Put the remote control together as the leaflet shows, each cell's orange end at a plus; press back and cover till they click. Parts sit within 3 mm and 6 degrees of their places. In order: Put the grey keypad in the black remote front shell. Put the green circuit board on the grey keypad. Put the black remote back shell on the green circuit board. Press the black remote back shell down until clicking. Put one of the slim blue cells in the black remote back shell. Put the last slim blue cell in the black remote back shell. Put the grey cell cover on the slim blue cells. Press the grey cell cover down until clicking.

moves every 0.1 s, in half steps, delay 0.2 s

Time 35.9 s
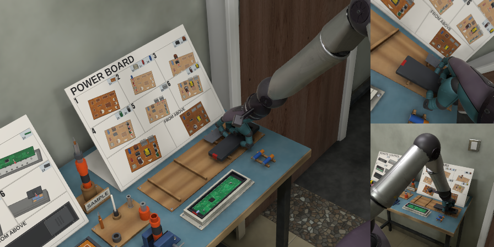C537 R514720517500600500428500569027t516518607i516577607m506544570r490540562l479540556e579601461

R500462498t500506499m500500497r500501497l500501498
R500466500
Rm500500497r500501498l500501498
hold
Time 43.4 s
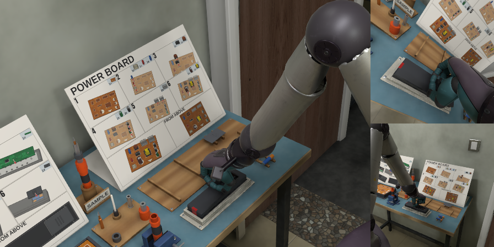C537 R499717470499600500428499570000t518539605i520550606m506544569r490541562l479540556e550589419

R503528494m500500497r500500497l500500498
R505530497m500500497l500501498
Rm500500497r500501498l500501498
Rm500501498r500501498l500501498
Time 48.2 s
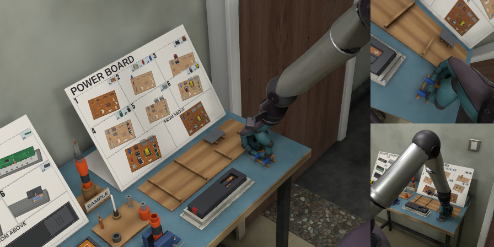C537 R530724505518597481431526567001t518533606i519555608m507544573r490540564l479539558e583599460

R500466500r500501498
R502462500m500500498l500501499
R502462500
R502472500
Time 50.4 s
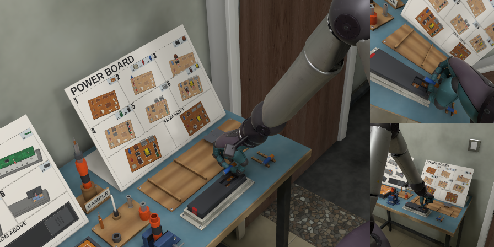C537 R507713480502600501429500571001t518533606i519555608m507544569r490541561l478540555e557587425

hold
hold
hold
R502500498t499501499i500499499
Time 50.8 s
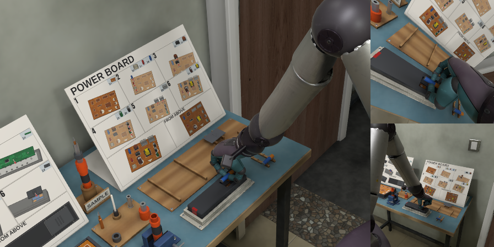C537 R507716479502600502429500571001t518533606i519555608m507544569r490541561l478540555e554589425

Rt500500499i500499500
Rt500499500i500501500
Rt501497500i500503500
Rt500496500i500504500
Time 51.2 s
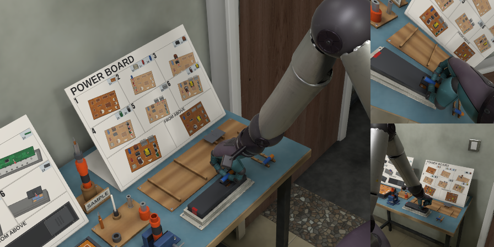C537 R507716479502600502429500571001t518533606i519555608m507544569r490541561l478540555e553589425

Rt500497500
Rt500501500
R502494500
R504486501
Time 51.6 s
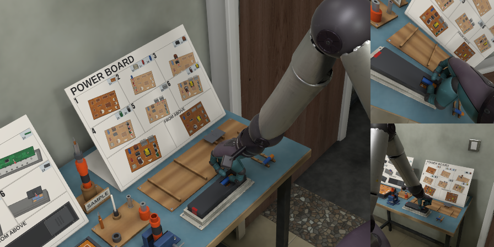C537 R507717479502600502429500571007t518529606i519558607m507544569r490541561l478540555e553589425

R510476510t500501500i499503500m500500501r500500501
R521468518m500500503r500500502l500500502
R527470523m500500504
R525480520m500500504r500500502
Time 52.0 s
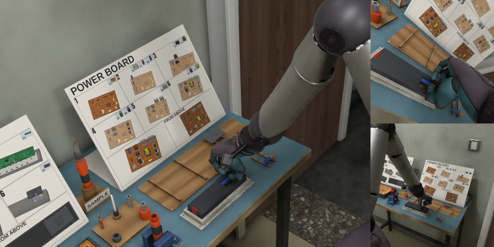C537 R507714480502600502429500571006t518532606i519560608m507544569r490541561l478540555e557587425

R518488515r500500502l500500501
Rr500500502l500500501
Rr500500502
Rl501500501
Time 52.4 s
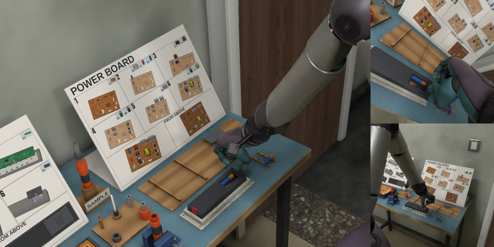C537 R510711483502600502429500571006t518532606i518562608m507543573r490541564l478540557e561585427

Rr500499501
Rl501499501
R502490498
R502474498500502500500
R502462498500496500500t499499500i499501500
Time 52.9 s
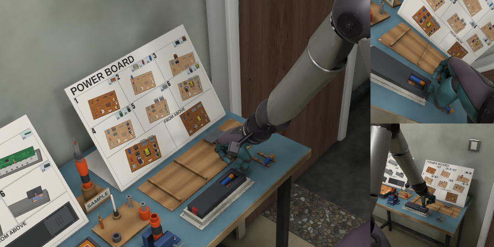C537 R511711483502600502429500571006t518532606i518562608m507543574r490540566l479539559e562585428

R502464498500482500500
R504472501500468500500i500501500
R506476503500460500500
R508478503500458502500
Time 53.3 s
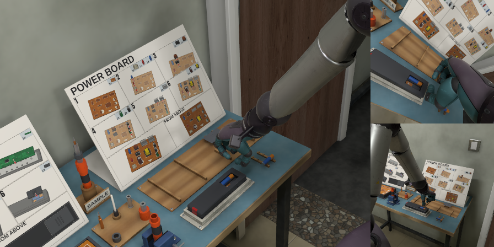C537 R511706483502600502424501565007t517531606i518563608m507543574r490540566l479539559e571583431

R511478506500456502500e632532597
R513480508500454502500e634546598
R514480513500452502500e631558591
R518482515498442502500e638582598
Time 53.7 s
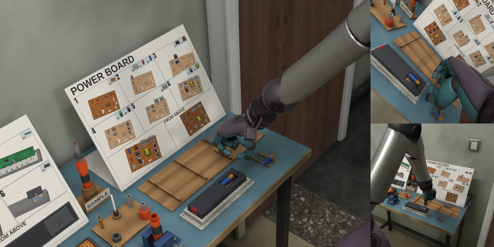C537 R512703484502600502410501544008t517531606i518563608m507543574r490540566l479539559e591586446

R525484518498428502500
R530486525498414502500
R535488530499408504500
R537492531497406504500
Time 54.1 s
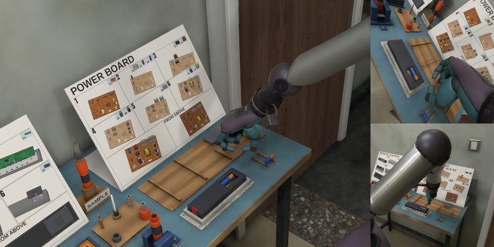C537 R515701486502600502401502513008t517531606i518563608m507543574r490540566l479539559e608597459

R538496529498404502500
R536500526498404500500
R536502526498404500500
R534502524498404500500
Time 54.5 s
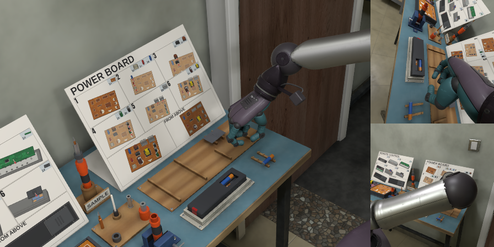C537 R522700492499600502411500454008t517531606i518563608m507543574r490540566l479539559e624626475

R534502524498404498500
R532504524498402498500e428550532
R531510523498402498500
R525520518499404496500
